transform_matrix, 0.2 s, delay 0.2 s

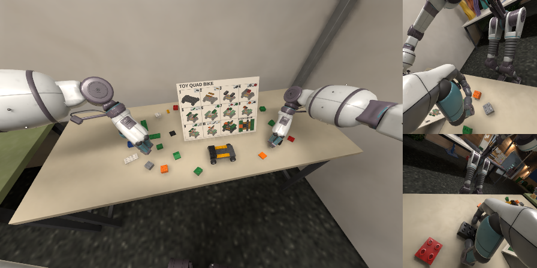R 701 -344 -1, 0 0 -100, -85 53 0, 28, tips 24 24 133, 25 91 134, 9 54 91. L 491 280 135, 1 0 -100, 39 92 0, 0, tips 23 -48 132, 29 -67 135, 9 -55 82. Base. Head 6 51. Camera 216 9 606, 63 7 -77, 11 -99 0
right matrix: -0.525 -0.851 0.000 0.701 -0.851 0.525 -0.002 -0.344 0.002 -0.001 -1.000 -0.001; gripper: 0.028; thumb: 0.024 0.024 0.133; index: 0.025 0.091 0.134; middle: 0.009 0.054 0.091
left matrix: -0.919 0.395 0.012 0.491 0.395 0.919 -0.001 0.280 -0.012 0.004 -1.000 0.135; gripper: 0.000; thumb: 0.023 -0.048 0.132; index: 0.029 -0.067 0.135; middle: 0.009 -0.055 0.082
base: 0.000 0.000 0.000
head: 0.109 0.885

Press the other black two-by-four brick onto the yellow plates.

right matrix: -0.527 -0.850 0.003 0.706 -0.850 0.527 -0.009 -0.347 0.006 -0.007 -1.000 0.005; gripper: 0.029; index: 0.024 0.093 0.137; middle: 0.008 0.054 0.096
left matrix: -0.919 0.395 0.011 0.492 0.395 0.919 0.000 0.280 -0.010 0.004 -1.000 0.135; thumb: 0.024 -0.054 0.129; index: 0.030 -0.060 0.132; middle: 0.009 -0.055 0.079
